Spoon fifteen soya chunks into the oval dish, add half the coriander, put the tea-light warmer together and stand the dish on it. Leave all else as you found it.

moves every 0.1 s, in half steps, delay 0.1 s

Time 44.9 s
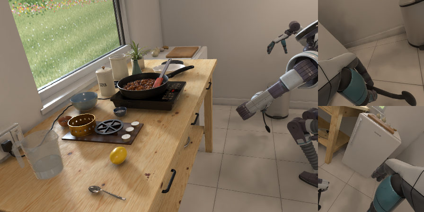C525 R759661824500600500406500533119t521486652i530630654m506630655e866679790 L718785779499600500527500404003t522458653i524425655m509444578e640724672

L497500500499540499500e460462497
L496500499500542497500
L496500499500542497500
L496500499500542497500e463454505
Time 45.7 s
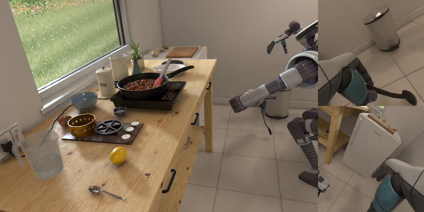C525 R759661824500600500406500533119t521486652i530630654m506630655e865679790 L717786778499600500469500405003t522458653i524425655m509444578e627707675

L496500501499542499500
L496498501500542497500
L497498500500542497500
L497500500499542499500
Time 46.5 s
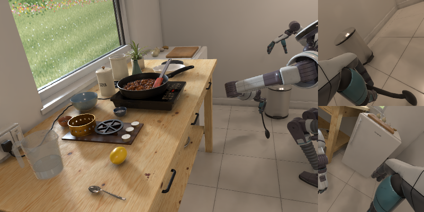C525 R759661824500600500406500533119t521486652i530630654m506630655e865679790 L715786778499600502421500439003t522458653i524425655m509444578e622682691

L499500496515538504500
L499500496517536506500
L499500496518536505500e497490503
L496500496520536506500
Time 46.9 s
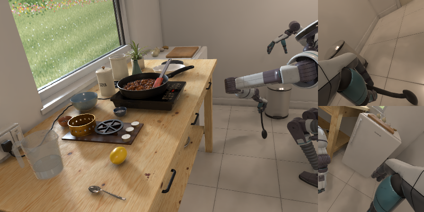C525 R759661824500600500406500533119t521486652i530630654m506630655e865679790 L715786778497599514408503462003t522458653i524425655m509444578e621679692

L496500496520536506500
L497502494518534507500
L496502496518534505500
L497502497518536505500
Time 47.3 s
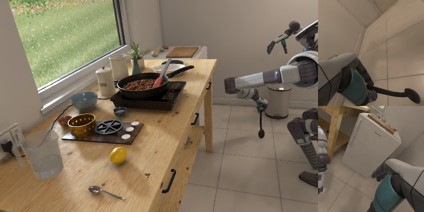C525 R759661824500600500406500533119t521486652i530630654m506630655e865679790 L714786778498596529401502487003t522458653i524425655m509444578e620681689

L496502496518536502500
L496502496520536497500
L493504496520534495500e499540465
L492504497520534495500
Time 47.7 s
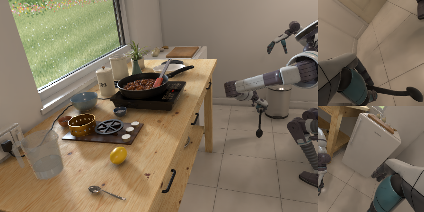C525 R759661824500600500406500533119t521486652i530630654m506630655e866679790 L714786777508591541401502513003t522458653i524425655m509444578e620688682

L493502498520536495500
L493504498520536492500
L492504500520536492500
L493504498518536493500e512530486
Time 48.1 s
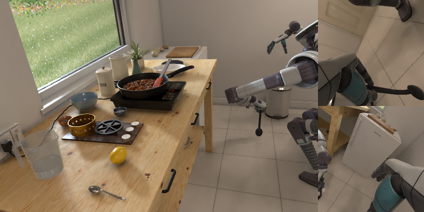C525 R759661824500600500406500533119t521486652i530630654m506630655e866679790 L713786777524583550408504538003t522458653i524425655m509444578e622697676

L494502500518534493500
L493506498518530493500
L490516493513522496500
L487524487507514499500e503510494
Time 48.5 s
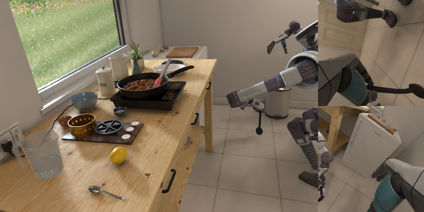C525 R759661824500600500406500533119t521486652i530630654m506630655e866679790 L712787777540574553419501559003t522458653i524425655m509444578e624703674

L483530483e500508489
L479536476e499510482
L476538470497500503500
L475534469494500506500
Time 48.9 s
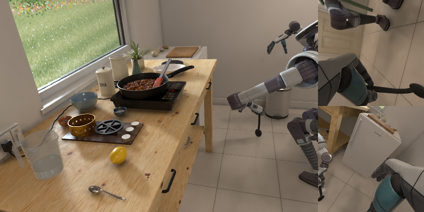C525 R759661824500600500406500533119t521486652i530630654m506630655e866679790 L708793773543574553422500562003t522458653i524425655m509444578e624705671

L472528466491500508500t500491497
L471528461489500508500e487488490
L469528463487500510500
L469524466489500511500
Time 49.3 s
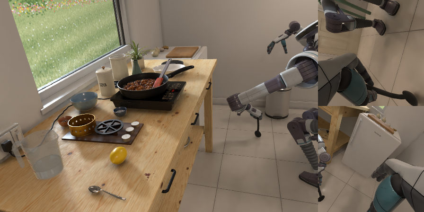C525 R759661824500600500406500533119t521486652i530630654m506630655e865679790 L702800765539579548422500563003t521458653i524425655m509444578e622703668

L471528464486500511500
L471528464486500511500
L472532466486502511500e496488507
L475532469486500511500
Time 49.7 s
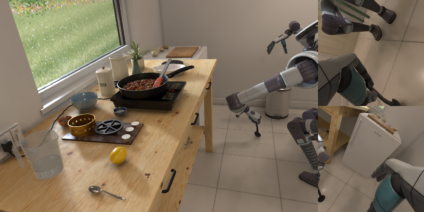C525 R759661824500600500406500533119t521486652i530630654m506630655e865679790 L696806757532586540422500563003t521458653i524425655m509444578e620701668

L476534470484500512500
L476538470484500512500
L476540473484500512500
L479540473484500512500e508500520
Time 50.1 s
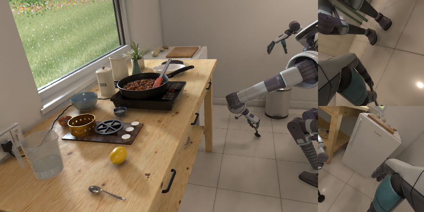C525 R759661824500600500406500533119t521486652i530630654m506630655e865679790 L690814751525592531422500563003t521458653i524425655m509444578e621701669

L482542476484500512500e510500524
L482542479486500511500e514506523
L483546477486500511500e515512521
L482546479487500513500
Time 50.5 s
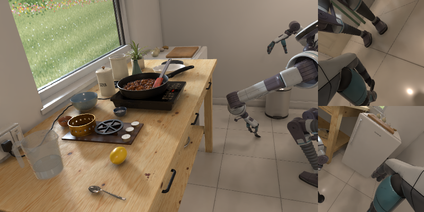C525 R759661824500600500406500533119t521486652i530630654m506630655e866679790 L686823745518596521422501563003t521458653i524425655m509444578e624702674

L485550481487500513500
L486550483487500510500
L490550484487502510500t502491498
L489550486490500510500e527518524
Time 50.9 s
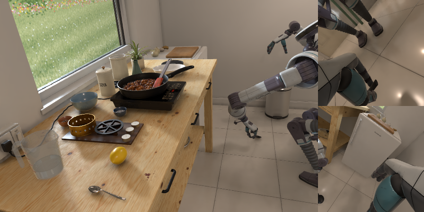C525 R759661824500600500406500533119t521486652i530630654m506630655e865679790 L683833741511599512422501563003t521458653i524425655m509444578e628707677

L492546489491500508500
L492542489493500507500
L496536493494500506500
L496530496496500504500
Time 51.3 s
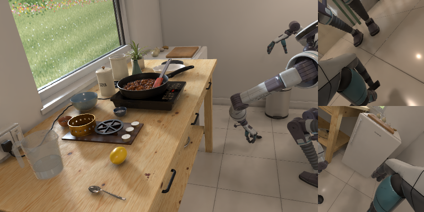C525 R759661824500600500406500533119t521486652i530630654m506630655e866679790 L681843738506600506422501563003t522459653i524425655m509444578e634711681

L497526497496500504500
L497526497496500504500
L497528497
L497528497497500503500e520512514
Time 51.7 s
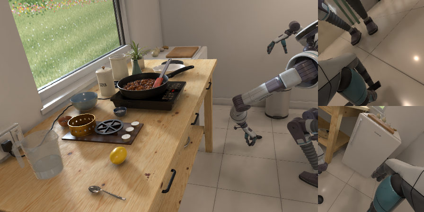C525 R759661824500600500406500533119t521486652i530630654m506630655e866679790 L680849737503600503422501563003t522459653i524425655m509444578e638715683

L499528496497500503500
L497526497497500506500
L499528496
L499526499497500503500
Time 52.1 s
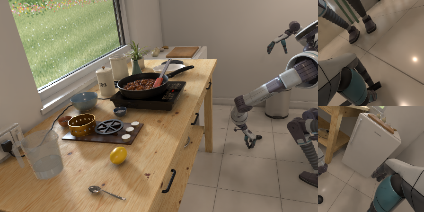C525 R759661824500600500406500533119t521486652i530630654m506630655e866679790 L679855737501600501422500563003t522459653i524425655m509444578e643718685

L499516499
hold
hold
hold
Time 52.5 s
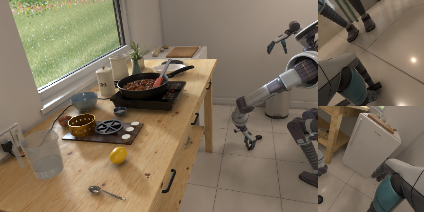C525 R759661824500600500406500533119t521486652i530630654m506630655e866679790 L679857736500600500422500563003t522459653i524425655m509444578e645720686

L500504500t501493498i501507498
L500506500t500498499i500502499
L500504500t500501500i500499500
L499498501
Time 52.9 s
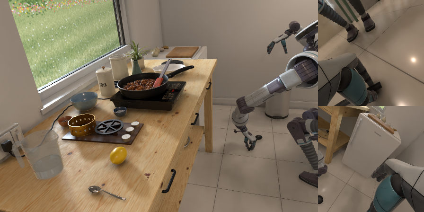C525 R759661824500600500406500533119t521486652i530630654m506630655e865679790 L679858736500600500422500563005t521460653i524424655m509444578e645720686

L500476500t500501500i500499500
L500454500t500501500i500499500e462466495
L499438501t500503500i499497500e452454494
L500434500t500507500i499494500m500501503e455456491
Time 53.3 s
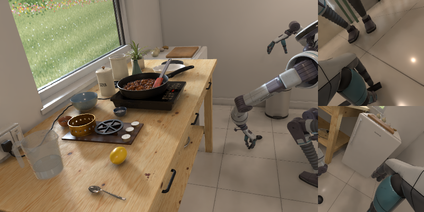C525 R759661824500600500406500533119t521486652i530630654m506630655e866679790 L679850736500600500422500563008t521461653i523422655m509444578e639714685

L500440500t500509500i499491500m500501505e462462490
L500452500t500509500i499491500m500503507
L500472500m500501509
Lm500500508
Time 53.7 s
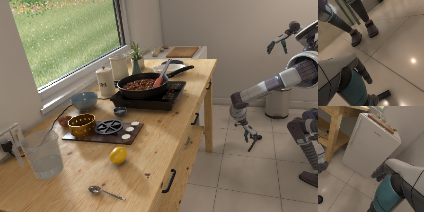C525 R759661824500600500406500533119t521486652i530630654m506630655e866679790 L679840736500600500422500563021t521471653i522412655m509447586e632708683

Lm499498506
Lm500500503
Lm500500502
Lt500505501i500494501m500500505
Lt500517502i500482502m499496524
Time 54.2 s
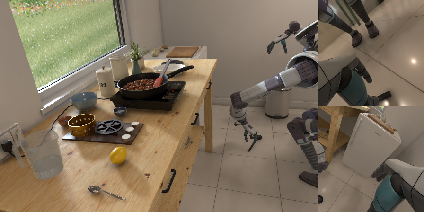C525 R759661824500600500406500533119t521486652i530630654m506630655e866679790 L679840736500600500422500563023t521472653i522411655m509447592e632708683

Lt501527501i502473501m497471550
Lt500535498i505468498m497433555
Li507477497m498436536
Lt500515497i506487497m500454511
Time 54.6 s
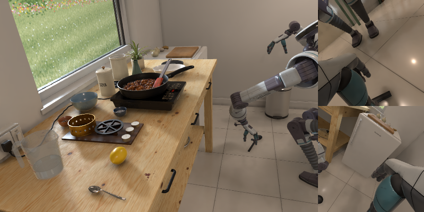C525 R759661824500600500406500533119t521486652i530630654m506630655e866679790 L679840736500600500422500563094t521505654i525378655m505403652e632708683

Li503496499m501479500
hold
hold
L501496504500486500500t500499500i500504501m500502500
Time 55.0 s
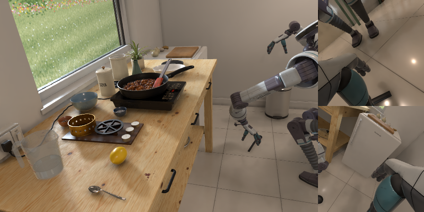C525 R759661824500600500406500533119t521486652i530630654m506630655e866679790 L679840736500600500422500563119t521513652i530370653m506370655e632708683

L504494507500472500500t500496501i500507501m500506500
L508490509500456500500t500492501i500510501m500509500e481498469
L513490510500446500500t500490501i500510500m500510500e475496460
L513486513500442500500t500489500i500510500m500511500e474496453
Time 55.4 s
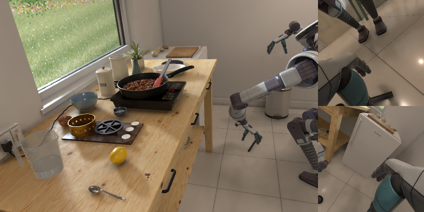C525 R759661824500600500406500533119t521486652i530630654m506630655e865679790 L680839738500600499410500543109t522507653i530380655m506377655e629708677

L513488513501440499500t500490500i500510500m500511500e474496450
L513488513503438500500t500490500i500510500m500511500e475494449
L513488513503438500500t500489500i500511500m500511500e477494450
L511488514501438499500t500489500i500511500m500511500e478492454
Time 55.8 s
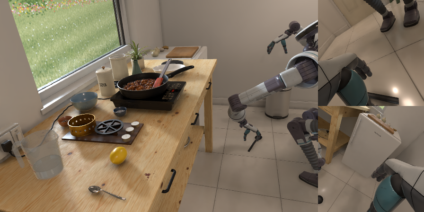C525 R759661824500600500406500533119t521486652i530630654m506630655e866679790 L683836741499600499400499500082t522494653i530393655m506391655e624706668

L512492516503440497500t500489500i500511500m500511500e479490464
L514494514503440500500t500490500i500511500m500511500
L513494513503442500500t500490500i500511500m500511500
L510494510503454500500t500491500i500505500m500505500
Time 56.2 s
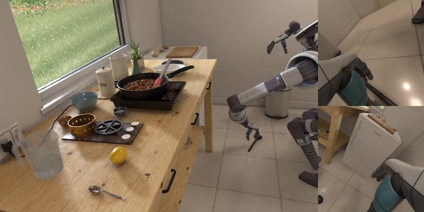C525 R759661824500600500406500533119t521486652i530630654m506630655e865679790 L686834744499600499409499458055t522481653i530407655m506405655e620703664

L508498506501468499500t500491500i500504500m500505500e490474515
L506498506503476500500t500501500i500503500m500502500e494474523
L506498503501478499500t500498499i500506499m500504499e495480518
L506498503501478499500t500499500i500501500m500502500e497496497
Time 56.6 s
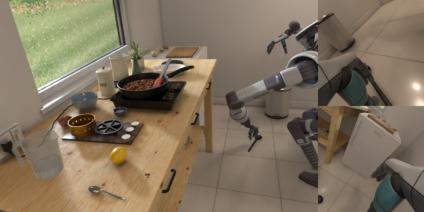C525 R759661824500600500406500533119t521486652i530630654m506630655e865679790 L687834745500600500422500438042t522475653i529413655m506411655e619698668

L507498504500476500500t500498500m499500500
L510500504500472500500t500496500i500501500m500501500
L507502507500468500500t500498500i500499500e520572408
L504502507501466501500m500501500e525568417
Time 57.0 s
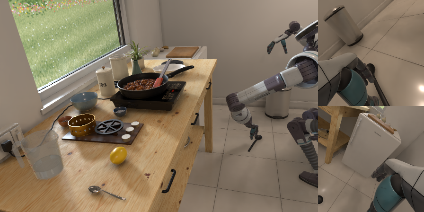C525 R759661824500600500406500533119t521486652i530630654m506630655e866679790 L689834746501600499435500424038t522472653i529415655m506412654e621707656

L507502510501460501500e532568421
L508506509501454501500e547578416
L510506510501450501500e564588413
L511506511503448503500e578590416
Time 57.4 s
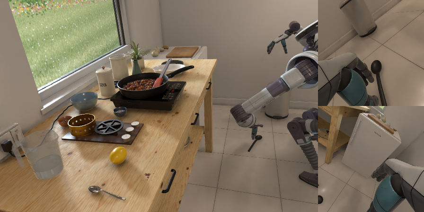C525 R759661824500600500406500533119t521486652i530630654m506630655e866679790 L691834749501600499460499408038t522471653i530413655m506413654e629722641

L511508511503444503500e587590426
L513510513503440503500e596586438
L513512513501438504500
L514514512501438504500
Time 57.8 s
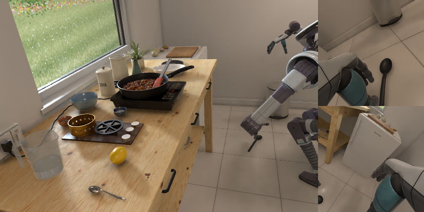C525 R759661824500600500406500533119t521486652i530630654m506630655e866679790 L693836751501600499500499400038t522471653i530413655m506413654e647739629

L514514512500438503500
L515516513500440503500e608562490
L515516513501440504500e605554504
L517518512501442504500e603546511
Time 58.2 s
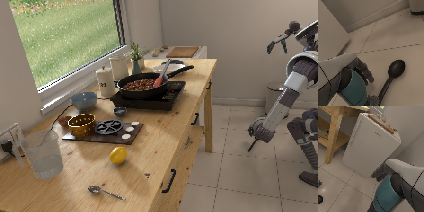C525 R759661824500600500406500533119t521486652i530630654m506630655e865679790 L695838754502600500542499409038t522471653i530413655m506413654e668751626

L515516510500446503500e596538518
L511512509499458504500
L510508507499472504500
L506506503499486501500
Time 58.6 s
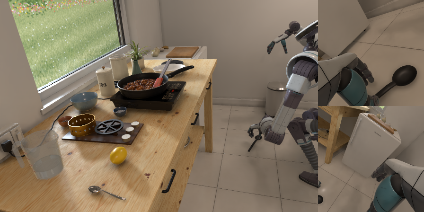C525 R759661824500600500406500533119t521486652i530630654m506630655e866679790 L697841757501600501571500429038t522471653i530413655m506413654e684757629

hold
hold
hold
L500518503499498501500
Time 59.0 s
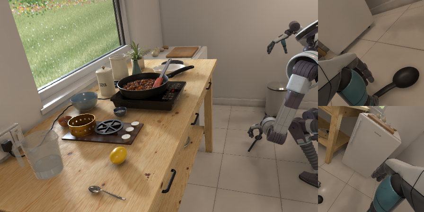C525 R759661824500600500406500533119t521486652i530630654m506630655e866679790 L698841757501600500573500432038t522471653i530413655m506413654e685757630

L497536506499494501500
L498546507500494500500
L497546508500494500500e517504520
L497542506e511502517
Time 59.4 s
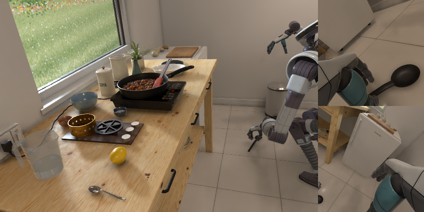C525 R759661824500600500406500533119t521486652i530630654m506630655e866679790 L697850758500600499576499435038t522471653i530413655m506413654e689759634

L497536503501496501500e510502513
L500530500
L500526500
L501514499
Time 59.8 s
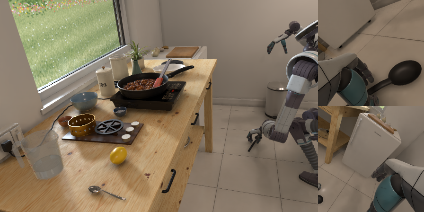C525 R759661824500600500406500533119t521486652i530630654m506630655e865679790 L697857758500600500577500436038t522471653i530413655m506413654e691759636

hold
L500500500
hold
Lt500499500i500502500m500502500
Lt500496500i500505500m500505500
Li500505500
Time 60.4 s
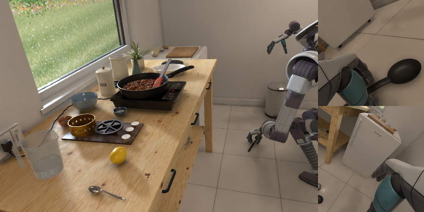C525 R759661824500600500406500533119t521486652i530630654m506630655e866679790 L697857758500600500577500436036t522471653i529414655m506414654e691759636

Lt499496500i500506500m500505500
Lt499496500i500506500m500505500
Li500506500m500505500
Lt500496500i500506500m500505500
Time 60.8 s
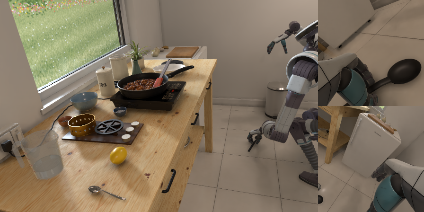C525 R759661824500600500406500533119t521486652i530630654m506630655e866679790 L697857758500600500577500436024t521465653i529422655m506421654e691759636

Lt500496500i500506500m500505500
Lt500496500i500506500m500505500
Lt500499500i500501500m500505500
Lt500501500m500505500
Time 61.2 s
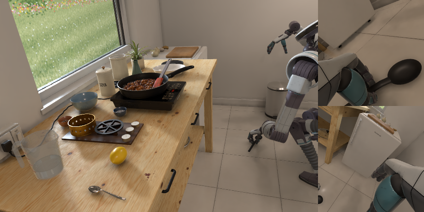C525 R759661824500600500406500533119t521486652i530630654m506630655e866679790 L697857758500600500577500436016t521463653i529427655m506426655e691759636

Lt500495499i500505498m500501499
Lt501489497i500508497m500501498
Lt502483496i500511497m500502498
Lm500504498
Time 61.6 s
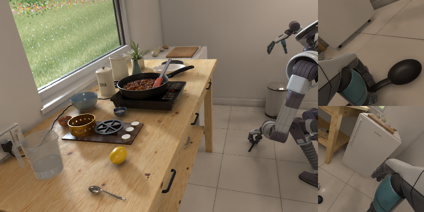C525 R759661824500600500406500533119t521486652i530630654m506630655e866679790 L697857758500600500577500436014t521462653i530428654m506427654e691759636

hold
hold
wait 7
L500490500t502484495i499512495
L500478500
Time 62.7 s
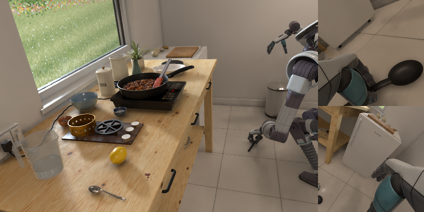C525 R759661824500600500406500533119t521486652i530630654m506630655e866679790 L697857758500600500577500436013t521461653i530428655m505427654e691759636

L500470500
L500468500i500512496
L500464500e486496491
L499458501
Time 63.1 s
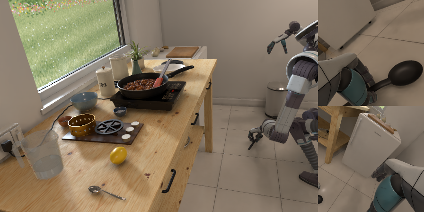C525 R759661824500600500406500533119t521486652i530630654m506630655e865679790 L697851758500600500577500436013t521461653i529428655m505427654e690759634

L499458501
L501462501
L500476500
hold
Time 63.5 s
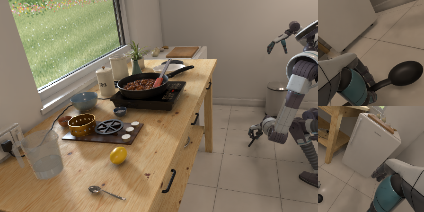C525 R759661824500600500406500533119t521486652i530630654m506630655e866679790 L697843758500600500577500436013t521461653i530429655m505427654e688758632

hold
hold
hold
R500496500 L500496500
R500490500e504486499 L500490500e518494493
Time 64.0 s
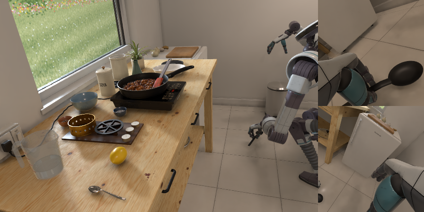C525 R759660824500600500406500533119t521486652i530630654m506630655e865679790 L697842758500600500577500436013t521461653i530429655m505427654e688758632

R501482499e507474496 L499482501e533488491
R501474499e507466493 L501474501e538480491
R501470499e504464493 L501468501e534472492
R500462500e504458493 L499462501e534464492
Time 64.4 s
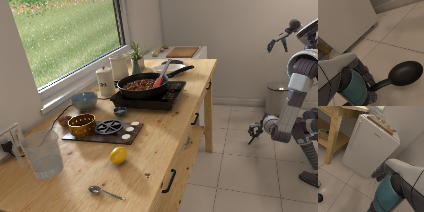C525 R760655824500600500406500533119t521486652i530630654m506630655e867672790 L697837759500600500577500436013t521461653i530429655m505427654e695754630

R500456500e504452493 L499456501e534458492
R499450499501500501500e502448493 L501450501e534456492
R500444497e500448494 L499444501501500501500e531456492
R501448499e500450494 L500448500e527456493
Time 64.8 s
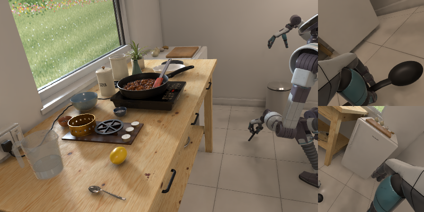C525 R760645823500600501406500533119t521486652i530630654m506630655e867662788 L697826759500600500577500436013t521461653i530429655m505427654e702746629

R500452500e500450494 L500452500e524454496
R499458501e502452493 L500458500e521454499
R500458500e502454493 L499458501e520454500
R500458500e502454493 L501458501e518454499
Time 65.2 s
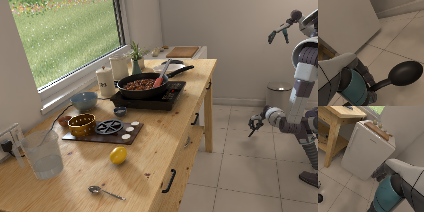C525 R759635823500600501406500533119t521486652i530630654m506630655e867652787 L696817759499600501577501436013t521461653i530429655m505427654e706736629

R500456500e502454493 L500456500e518454499
R500454500e500454494 L500456500e517454497
R500458500e500456494 L500458500e516456499
R500462500e502458493 L500460500e516456499
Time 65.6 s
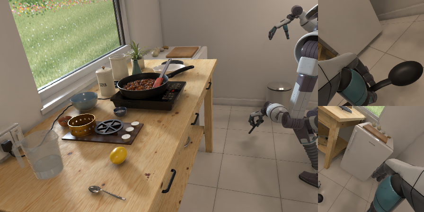C525 R760626823500600501406499533119t521486652i530630654m506630655e867642786 L696808759499600501577501436013t521461653i530429655m505427654e710727629

R500460500e500456494 L500458500e516456499
R500458500e500456494 L500456500e514456500
R500458500e500456494 L500458500e514456500
R500456500e499456496 L500458500e514456500
